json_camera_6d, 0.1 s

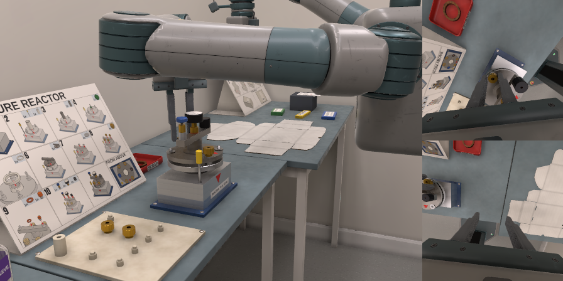R 91 -190 1229, 2 96 27, 41 -25 88, 70. L -73 -13 1059, 4 97 23, 97 -9 21, 29. Base. Camera 414, -2 -96 -27
{"right": {"position": [0.091, -0.190, 1.229], "rotation": [-0.910, -0.095, 0.403, 0.413, -0.251, 0.875], "gripper": 0.070}, "left": {"position": [-0.073, -0.013, 1.059], "rotation": [-0.222, -0.220, 0.950, 0.974, -0.088, 0.207], "gripper": 0.029}, "base": [0.000, 0.000, 0.000]}

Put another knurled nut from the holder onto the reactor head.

{"right": {"position": [0.091, -0.190, 1.229], "rotation": [-0.910, -0.096, 0.403, 0.413, -0.252, 0.875], "gripper": 0.070}, "left": {"position": [-0.100, -0.043, 1.042], "rotation": [-0.527, -0.186, 0.829, 0.849, -0.157, 0.504], "gripper": 0.029}, "base": [0.000, 0.000, 0.000]}
